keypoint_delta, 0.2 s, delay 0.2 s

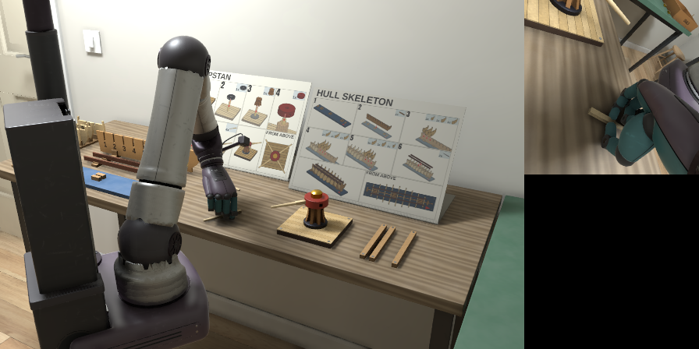R -95 642 1202, 0 100 0, 41 0 -91, 0, tips 18 36 106, 19 55 108, 7 44 70, -10 40 62, -21 39 56. Base. Camera 1439, 0 40 92, 100 1 0

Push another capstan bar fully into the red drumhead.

R515453474495501499509500497t501503498i501497498m500500495r500501497l500500498 B500500500
